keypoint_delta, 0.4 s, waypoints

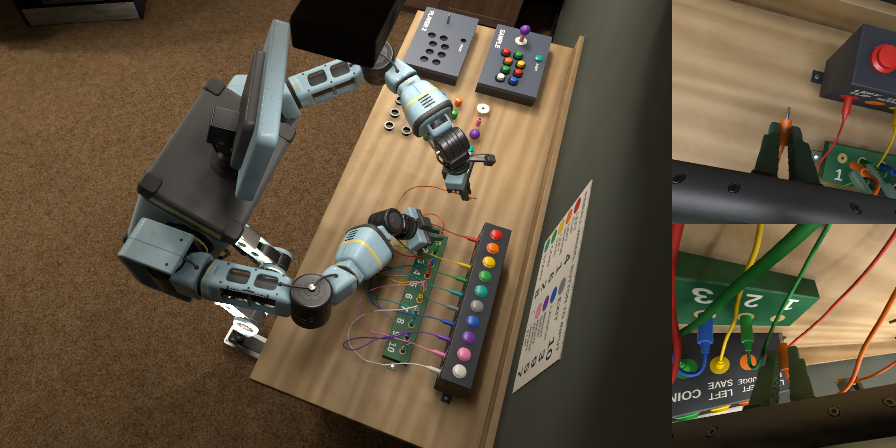R 279 1319 706, 77 62 17, -22 0 98, 11. L 361 1272 811, 35 93 -12, -36 1 -93, 11. Base. Camera 1396, -1 87 49, 100 1 0

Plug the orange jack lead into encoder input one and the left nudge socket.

R502511500497499511502499490 L500500500504500510496500490 B500500500
